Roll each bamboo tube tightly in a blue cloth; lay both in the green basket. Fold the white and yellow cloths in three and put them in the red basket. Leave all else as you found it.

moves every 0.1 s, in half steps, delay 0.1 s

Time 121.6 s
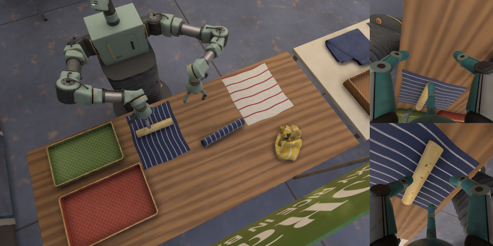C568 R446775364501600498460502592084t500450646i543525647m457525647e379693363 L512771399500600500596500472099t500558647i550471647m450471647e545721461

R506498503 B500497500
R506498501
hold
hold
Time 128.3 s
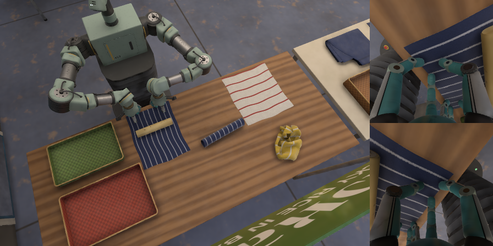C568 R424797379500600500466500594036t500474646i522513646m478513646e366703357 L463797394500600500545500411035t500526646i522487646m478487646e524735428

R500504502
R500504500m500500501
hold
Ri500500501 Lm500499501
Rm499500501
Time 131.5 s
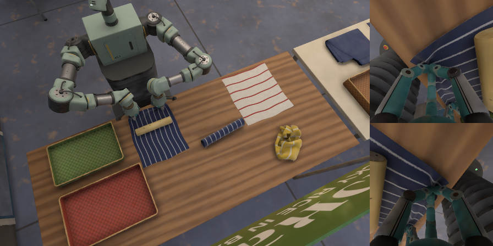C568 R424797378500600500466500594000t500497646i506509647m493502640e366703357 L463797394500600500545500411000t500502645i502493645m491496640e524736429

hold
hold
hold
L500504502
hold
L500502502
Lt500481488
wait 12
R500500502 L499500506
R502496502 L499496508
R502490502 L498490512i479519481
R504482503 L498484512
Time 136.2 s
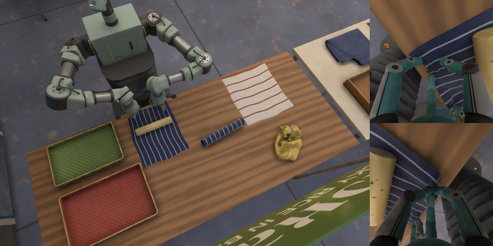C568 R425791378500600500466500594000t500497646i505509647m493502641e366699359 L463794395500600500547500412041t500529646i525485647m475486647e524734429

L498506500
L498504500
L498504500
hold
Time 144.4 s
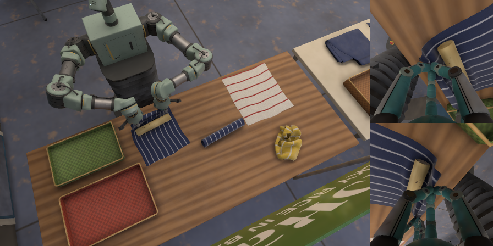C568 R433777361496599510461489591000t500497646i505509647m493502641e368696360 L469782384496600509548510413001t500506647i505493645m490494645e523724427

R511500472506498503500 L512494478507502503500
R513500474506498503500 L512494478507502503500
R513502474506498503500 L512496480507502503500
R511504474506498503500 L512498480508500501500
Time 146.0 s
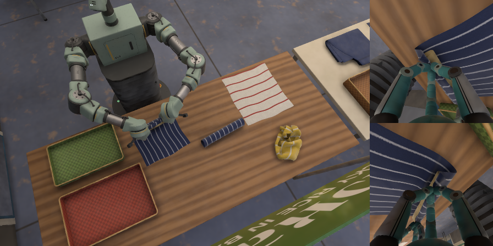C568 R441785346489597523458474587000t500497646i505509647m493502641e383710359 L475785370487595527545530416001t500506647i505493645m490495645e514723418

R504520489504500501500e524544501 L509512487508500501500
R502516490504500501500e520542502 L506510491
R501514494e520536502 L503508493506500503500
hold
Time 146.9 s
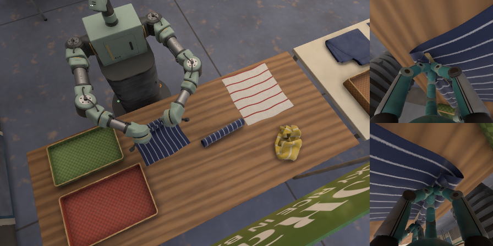C568 R442789343488596527458471586000t500497646i505509647m493502641e387719359 L477787368485594532545535418001t500506647i505493645m490495645e510725415

L504506491
R500500500 L502506490
L501504492
R500498502 L498500498
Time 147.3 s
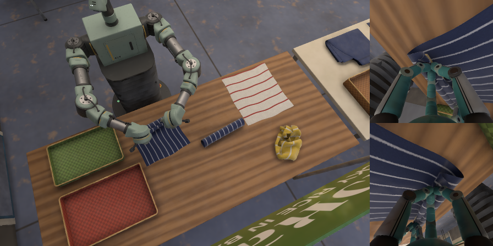C568 R442789343489596526458471586000t500497646i505509647m493502641e387719359 L477789366485594532545535418001t500506647i505493645m490495645e508725414

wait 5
R497498504
hold
hold
hold
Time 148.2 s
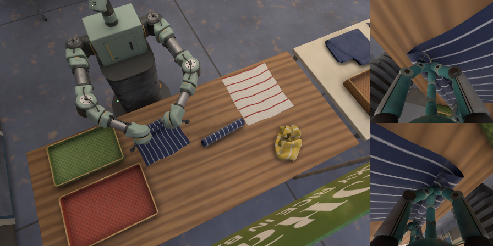C568 R443789343488596526458471586000t500497646i505509647m493502641e387719359 L477789365485594532545535418001t500506647i505493645m490495645e508725414

Rt500518488i478482482m513495493 L500498502t500473481i473520474m530517475
Rt500504494i491489491m504500499 Lt500489490i487511488m516509488
R498498502t500488499i507498498m493506504 Lt500508498i506500499m499499499
Rt500484500i513502500m489509506 Lt500514500i513496501m492495501
Rt500484501i514504501m488511506 Lt500514501i515494502m490493502
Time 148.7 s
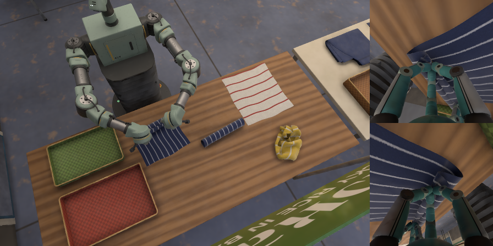C568 R443789343489596526458471586000t500494646i505508646m493501641e387719359 L477789365485594532545535418002t500508646i505494645m490495645e508725414

Rt500491501i509504502m493506503 Li511495502
Rt500498501i503502501m497502501 Lt500503500i504498501m496497501
Lt500499500i500500501
R500498502t500501500m500499500 L498498502m499499501
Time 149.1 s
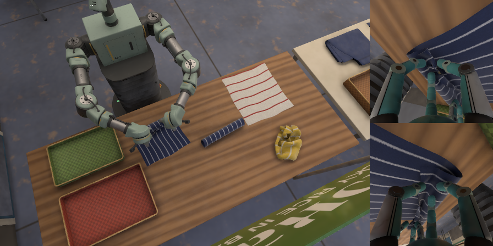C568 R442789343488596526458471586027t500478646i518510646m482511646e387719359 L478789365485594532545535418027t500522646i519489646m482490646e508725414

R500498500 L500500500
R500498498 L500500498
R500498498 L500500498m498499501
R500498498e514520503 L500500498
R500500498e514526501 L500500498
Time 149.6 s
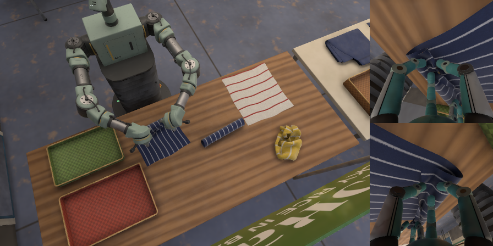C568 R443789342488596526458471586026t500479646i518511647m481510647e388720359 L478789365485594532545535418026t500521646i519490647m482489646e507725413

R500500498 L502500498m499499501
R500498498
L500500500m500500501
Lm501501500
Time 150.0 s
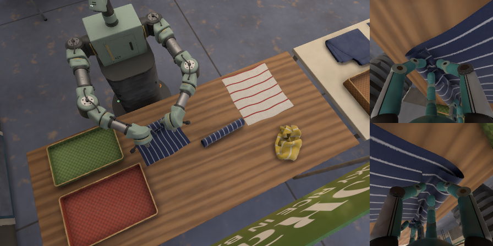C568 R443790341489596527458471586026t500479646i518511647m481510647e388722359 L478789364485594532545535418027t500521646i519490647m481489647e506725413

Lm501501499
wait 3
R500494500 L500494500
R503492496 L503490496
R504488491 L506486491
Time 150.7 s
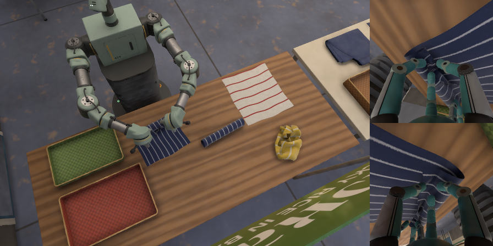C568 R443790341488596526458471586026t500479646i518511647m481510647e388722359 L478789364485594532545535418026t500521646i519490647m482490646e506725413

R506486489 L507484487
R504482489e525510509 L507482487
R504480491498500500500e519510508 L504480489498502498500
R503478494494500499500e507506503 L504478491494502497500
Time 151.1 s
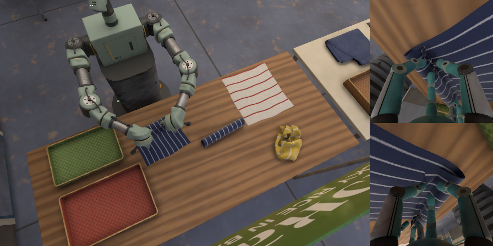C568 R444788339488596526458471586026t500479646i518511647m481510647e391722360 L479788362485594532545535418026t500521646i519490647m482490646e504724411

R501476496493500497500 L501476492489502496500
R500474500489502496500 L503474494487502495500
R498472500489502496500 L503472494485502493500
R500472502487502495500 L503470496485504493500
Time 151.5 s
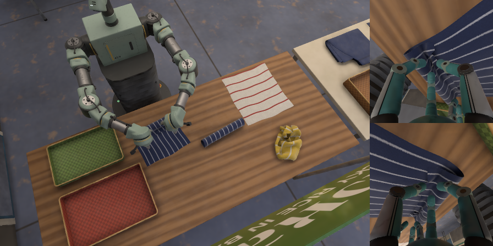C568 R445785338490597523458474587026t500479646i518511647m481510647e390721360 L480784360487595528544531416026t500521646i519490647m482490646e504722412

R500472502489502496500 L500470498485504493500
R500472502489502496500 L500472500487504495500
R498472502491502496500 L500474500487502495500
R498476502491502496500 L500478500491502496500
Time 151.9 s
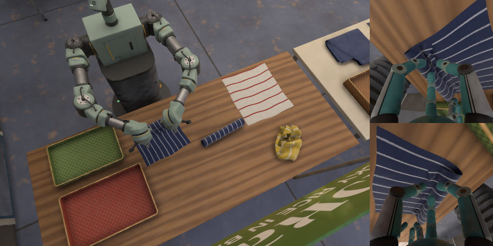C568 R445781337492598517459481589026t500479646i518511647m481510647e386718359 L480780358491597521544522413026t500521646i519490647m482490646e507719414

R498480502 L500482502493502497500
hold
hold
hold
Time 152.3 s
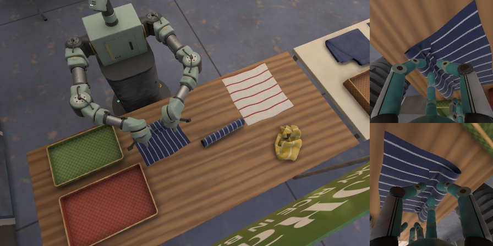C568 R445778337494599513459486590026t500479646i518511647m481510647e384716358 L481778358493598516543517411026t500521646i519490647m482490646e509717415

L500496502
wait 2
R500496508494500497500 L503494507498500500500t500509500i507496500m493496500
R504494513491500496500 L508492512496500499500t500517500i514491500m485492500
R506490520483500493500 L517488517494500499500t500524500i520488500m479488500
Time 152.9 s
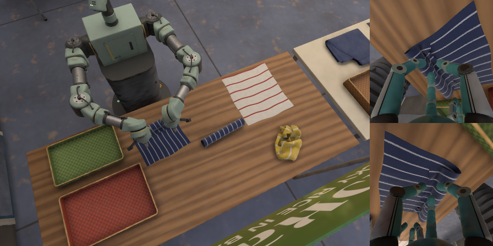C568 R445778337494599513459486590026t500479646i518511647m481510647e384716358 L481777358493598516543517411029t500523647i520489647m481489646e509717415

R507488526479500492500 L523484521493500497500t500525500i523486500m477486500
R509488528476500489500 L528482524493500497500t500521500i520489500m480488500
R510488530474500487500 L532482524493500497500i513493499
R510488532472498487500 L532482526493500497500
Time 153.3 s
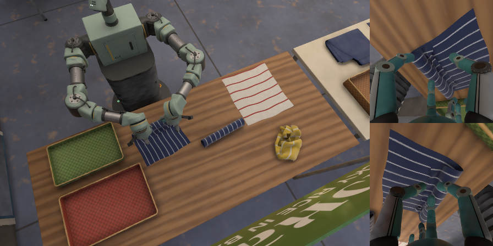C568 R446777340498600503459497591026t500479646i518511647m481510647e379713357 L484776361495599513543514411087t500552647i544474647m456474647e514715419

R510490532472498487500e480484498 L534482527493500497500m498499500
R508490534472498487500e484484499 L534484527493502497500
R508492532472500487500e488486500 L534484527493502497500
R506492532472500487500e490488500 L534486527493502497500
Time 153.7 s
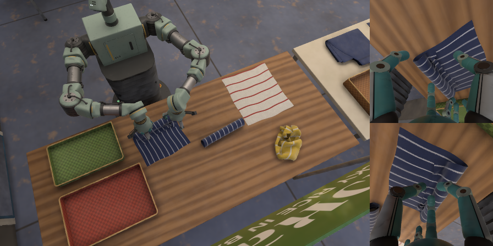C568 R448776344505599488458513590026t500479646i518511647m481510647e375710357 L489773364496600508543509410099t500558647i550471646m450471647e520714424

R506494532472500487500 L532486526491500496500
R506494532472498487500 L534488527491500496500
R504496531472498487500 L534490527491500496500
R504498531472498487500 L533492529
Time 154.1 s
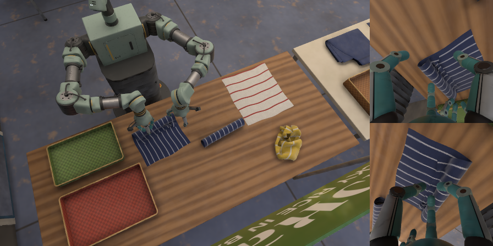C568 R450775348512595473460530587026t500479646i518511647m481510647e373708357 L495772368498600504543504410100t500558647i550471646m450471647e525713430

R505498529472500489500 L533494529494500497500
R505500529472500489500 L532496526
R505500529472500489500 L534498527
R505500529472498489500 L534498527
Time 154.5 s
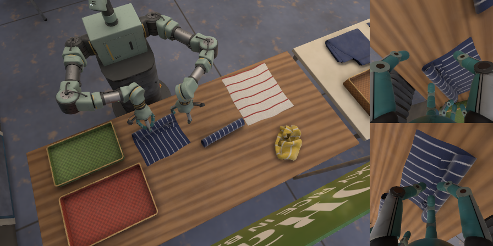C568 R451775352518589458462545581026t500479646i518511647m481510647e374706358 L500771372500600500543500410100t500558647i550471646m450471647e530713436

R502502531472498489500 L534498527
R503502529472498489500 L534496527
R502504531472498489500 L534496527
R501504529472498487500 L534496527500498500500
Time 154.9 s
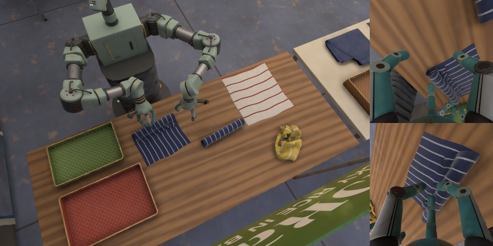C568 R452775357524580445464559572026t500479646i518511647m481510647e378705359 L506771376500600500543500410100t500558647i550471646m450471647e533713441

R501504529472498489500 L534498527
R499506528470500488500 L534498527
R501506529470500488500 L532498526
R501508529470500488500 L534498527
